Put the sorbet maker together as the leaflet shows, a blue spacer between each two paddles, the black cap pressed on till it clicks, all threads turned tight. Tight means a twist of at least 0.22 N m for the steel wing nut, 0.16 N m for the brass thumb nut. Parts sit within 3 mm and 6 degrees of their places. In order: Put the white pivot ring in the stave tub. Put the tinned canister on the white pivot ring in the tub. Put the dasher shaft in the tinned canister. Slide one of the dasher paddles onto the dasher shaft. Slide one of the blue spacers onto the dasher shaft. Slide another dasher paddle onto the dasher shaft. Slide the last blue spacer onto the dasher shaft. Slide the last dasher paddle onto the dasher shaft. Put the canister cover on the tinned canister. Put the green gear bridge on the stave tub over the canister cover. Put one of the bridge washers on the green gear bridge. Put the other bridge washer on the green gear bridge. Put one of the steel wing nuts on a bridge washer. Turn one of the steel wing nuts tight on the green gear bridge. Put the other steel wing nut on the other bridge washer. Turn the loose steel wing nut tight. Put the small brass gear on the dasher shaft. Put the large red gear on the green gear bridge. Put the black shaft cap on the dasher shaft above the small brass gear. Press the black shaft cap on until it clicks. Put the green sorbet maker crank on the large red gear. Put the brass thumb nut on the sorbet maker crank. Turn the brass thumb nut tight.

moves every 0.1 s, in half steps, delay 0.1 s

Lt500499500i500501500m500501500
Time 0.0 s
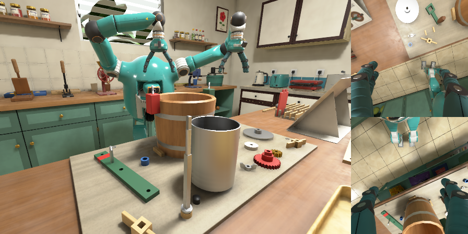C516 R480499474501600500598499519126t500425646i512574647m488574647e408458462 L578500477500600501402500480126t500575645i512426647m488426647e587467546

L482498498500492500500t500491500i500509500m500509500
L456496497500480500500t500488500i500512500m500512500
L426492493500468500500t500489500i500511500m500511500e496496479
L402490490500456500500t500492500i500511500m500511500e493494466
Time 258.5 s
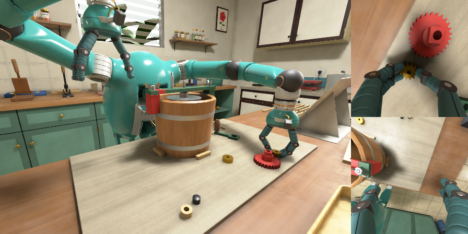C516 R458502358500600500439500421126t500428646i512573647m488573647e388470366 L589567379500600500409500541022t500520645i512482646m488481646e572501451

R502502498500502500500t500504499i500496500m500496500 L500494500
R518516489500514500500t500512500i500488500m500488500 L498470500
R537534479500530500500t500512500i500488500m500488500 L494438501500502500500
R553548472500540500500t500510500i500489500m500489500 L485412503500504500500
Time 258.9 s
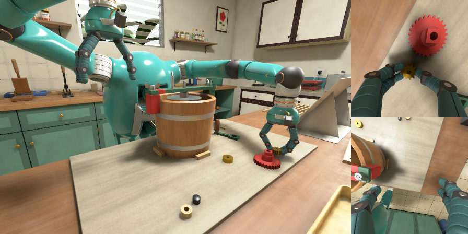C516 R461504357500600501433501425114t500434646i512565647m488565647e390470366 L589562379500600500409500542022t500520645i512482646m488481646e572499451

R560554467498546500500t500507500i500489500m500489500 L472402509502504500500t500490497i500509498m500507498
R562558464498550502500t500505500i500489500m500489500 L454402515502506500500t500488496i500510497m500508497
R562558464498552502500t500505500i500489500m500489500 L439412520500508500500m500509497
R564558464498552500500t500506500i500489500m500489500e556512487 L426422524500508500500
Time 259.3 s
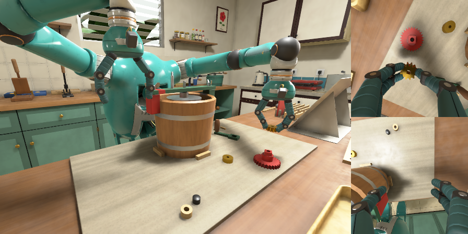C516 R474516349499600501412500453092t500443646i512552647m488552647e400473362 L581542381500600500411500545021t500519645i512482647m488481646e573489454

R564556466498550500500t500507500i500489500m500489500 L418430524502508500500i500511496
R564554464498550500500t500508500i500489500m500489500 L411436525502508502500
R562558464498550500500t500509500i500488500m500488500 L411440527500508502500
R564558464496550499500t500509500i500488500m500488500 L411442529500508500500
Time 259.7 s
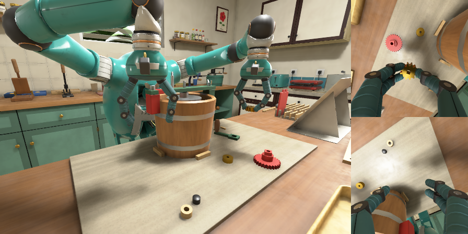C516 R487529342499600501401499490070t500451646i512539647m488539647e414477359 L563527387500600500414500550021t500519645i512482647m488481646e575480459

R564556464496550499500t500509500i500488500m500488500 L411442529502508500500
R564556464498550498500t500509500i500494500m500494500 L409440526502510502500
R564556464498550498500t500511500i500495500m500495500 L409442526502510502500e479462494
R564556464498550500500t500512500 L409442526502508500500e475460493
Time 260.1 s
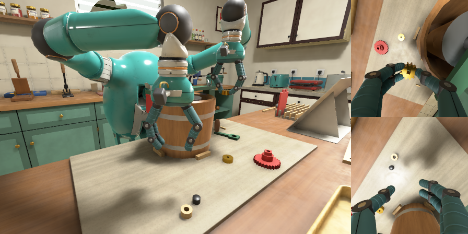C516 R501541334500600501404500527048t500462646i512528647m488527647e429483358 L544515393500600500417500556021t500519645i512482647m488481646e573473460

R564556464498550500500t500503499i500496499m500496499 L409442526500508500500e471460490
R557548469496544499500t500509498i500491498m500492498 L409444528500508500500e468462487
R544538474496534499500t500503499i500498499m500498499 L411452529502508502500e466466485
R526522485498518500500t500509498i500496499m500496499 L424470523502508502500
